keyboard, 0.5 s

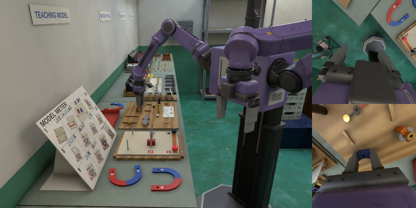R -118 535 1451, 0 100 0, -38 0 -93, 36. L 218 281 599, 0 100 0, -49 0 87, 94. Base. Camera 558, -1 35 94, 100 2 0

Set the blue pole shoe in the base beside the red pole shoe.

R> d13 r50 s79 q18 x36
